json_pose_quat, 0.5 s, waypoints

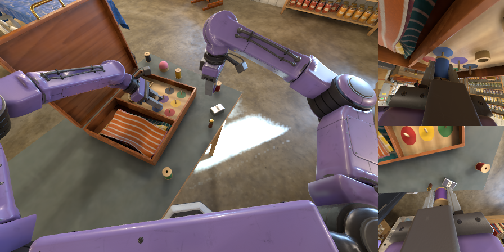R 543 -142 162, 0 0 -100, 85 -52 0, 30. L 591 68 61, 0 -63 -77, 100 -3 2, 31. Base. Camera 118 -8 583, 53 -6 -84, -12 -99 0
{"right": {"position": [0.543, -0.142, 0.162], "rotation": [0.001, 0.872, 0.489, 0.001], "gripper": 0.030}, "left": {"position": [0.591, 0.068, 0.061], "rotation": [0.242, 0.677, 0.655, -0.234], "gripper": 0.031}, "base": [0.000, 0.000, 0.000]}

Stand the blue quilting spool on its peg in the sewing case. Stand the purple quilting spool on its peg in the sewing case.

{"right": {"position": [0.544, -0.143, 0.162], "gripper": 0.026}, "left": {"position": [0.592, 0.068, 0.050], "rotation": [0.243, 0.677, 0.655, -0.234], "gripper": 0.027}}
